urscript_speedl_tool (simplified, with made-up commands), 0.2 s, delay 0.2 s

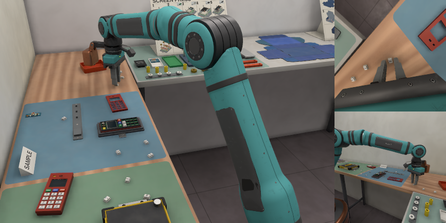R -212 529 1193, 0 100 0, -26 0 -97, 21. Camera 1372, 0 49 87, 100 0 0

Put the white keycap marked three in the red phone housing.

speedl(in_tool([0.004, -0.001, 0.003, 0.00, 0.00, 0.00]), a=5)
rq_move(206)
